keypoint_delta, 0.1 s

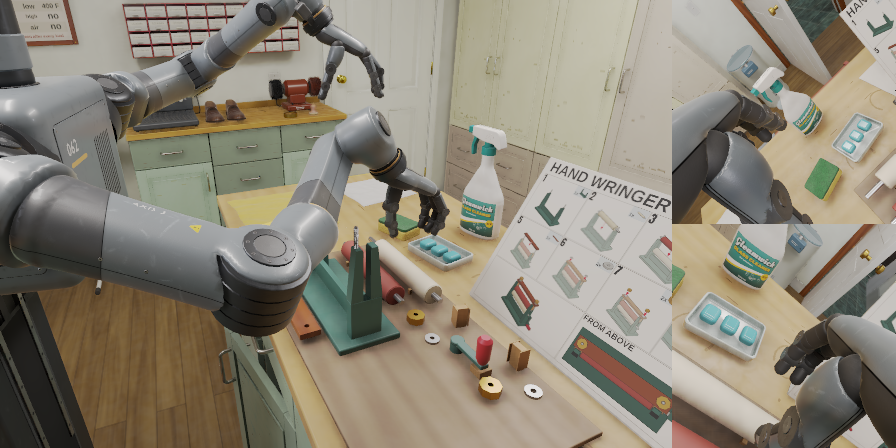R 134 360 762, 1 100 0, 92 -1 40, 51, tips 17 12 124, 26 79 125, 6 80 125, -16 80 121. L 28 136 945, 0 100 0, -98 0 -18, 96, tips 17 13 122, 29 -106 123, 6 -107 125, -18 -107 121. Base. Camera 503, -1 42 91, 100 2 0

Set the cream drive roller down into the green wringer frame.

R497538526504501502496500499t500499500i500498500m500498500r500498500 L501500506500501500500500500 B500500500
